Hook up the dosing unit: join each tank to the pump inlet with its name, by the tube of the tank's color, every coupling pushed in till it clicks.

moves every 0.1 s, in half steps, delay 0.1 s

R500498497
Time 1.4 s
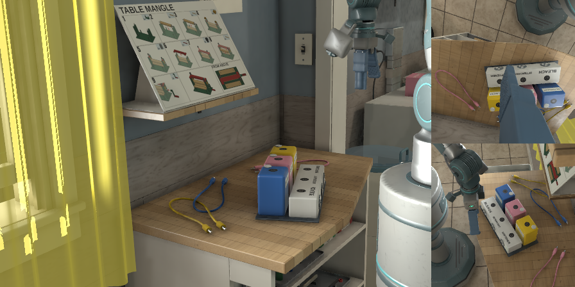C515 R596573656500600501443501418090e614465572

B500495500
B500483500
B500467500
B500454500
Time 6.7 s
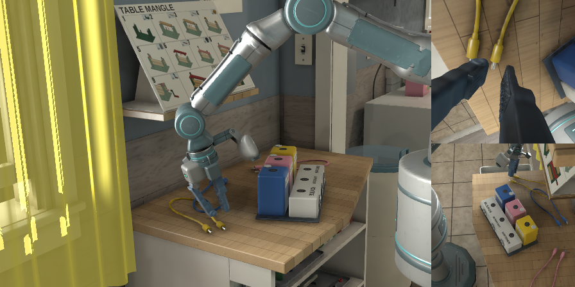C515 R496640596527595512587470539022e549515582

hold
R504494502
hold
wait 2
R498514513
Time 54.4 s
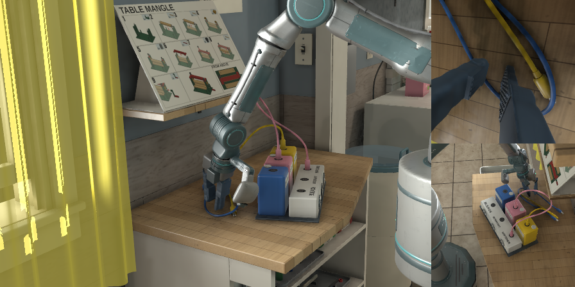C515 R491652633486593533567534434022e553512597

R502504472
R505502451500496500500
R508502433
R512502422500494500500
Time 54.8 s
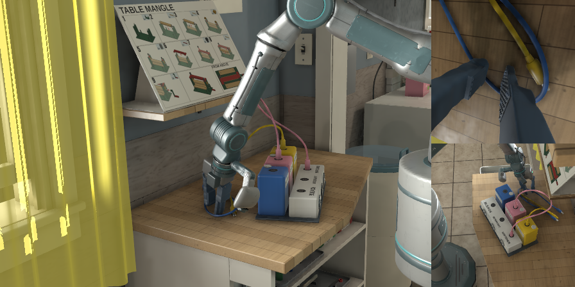C515 R491652626485593534568535435022e552512594

R517502412500494500500
R525502406500492500500
R532502408499492498500
R540502411499494498500
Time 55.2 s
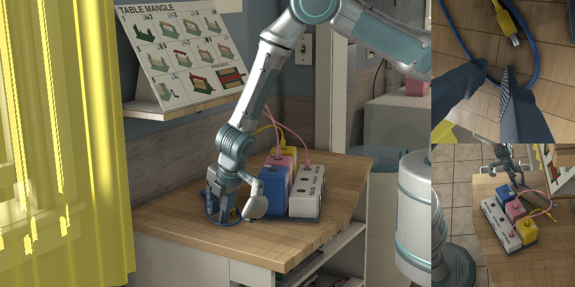C515 R494652607483593533571535438022e553509583

R547502416499494498500
R552502419499492498500
R560502423499492498500
R563502426499494498500
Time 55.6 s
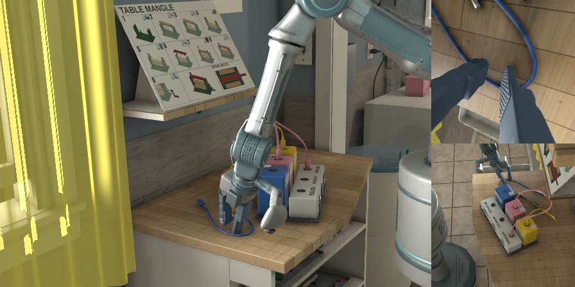C515 R503652590481593533573535442022e555506572

R568502432499494498500
R568502437499494498500
R565502447499494498500
R556502458
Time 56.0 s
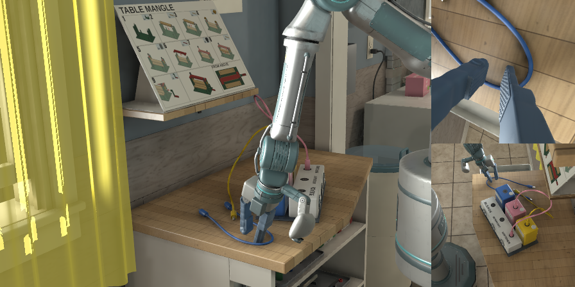C515 R517652575480593531576535445022e559502561

R547502468499498498500
R533496480499498498500
R515486496
R494468508
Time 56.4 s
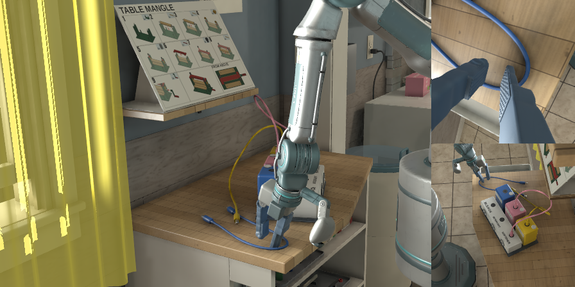C515 R525652569480593531577534446022e561500555

R479448518
R479446518
R489468512
hold
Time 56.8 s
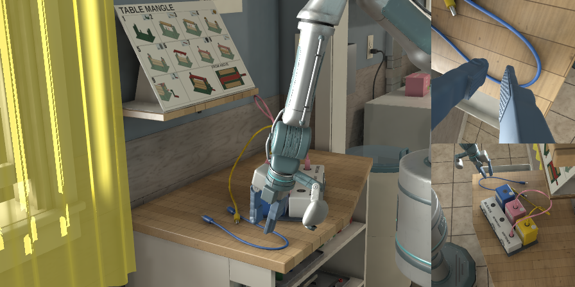C515 R521643572480593530577534446022e566494559

hold
hold
R501476502502498499500
R500454506502496496500
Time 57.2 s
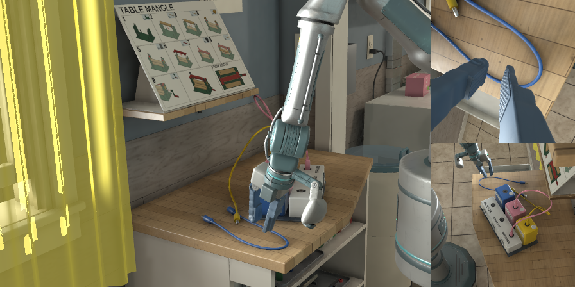C515 R521643572480593531577534446022e566493559

R491438518502490490500
R482436531501484483500
R471448546499478474500
R461464556497474469500
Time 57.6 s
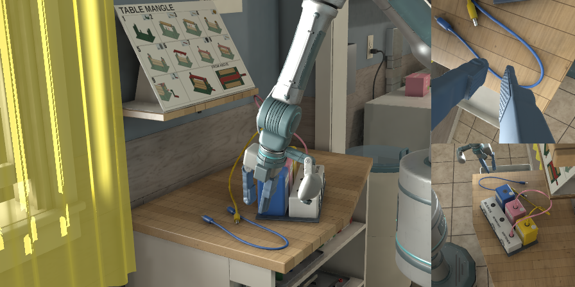C515 R517630577486594530584528454022e572487564

R456480566493472464500
R454492573489470462500
R458506575486468462500
R464520572483468462500
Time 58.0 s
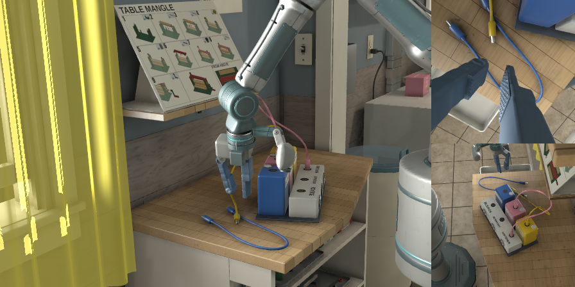C515 R507627592506597523596501472022e567490574

R478534561484472466500
R492546546485476470500
R505548530489482478500
R510544518494490487500
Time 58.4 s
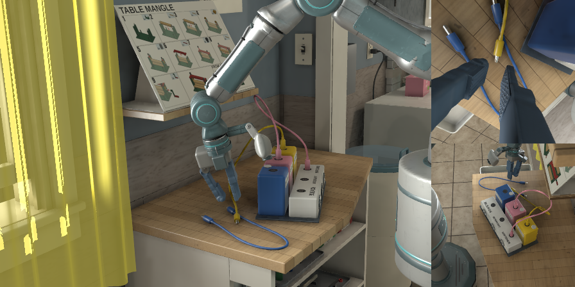C515 R503636604526595515596475492022e556505585

R511528509
R507512505
hold
hold
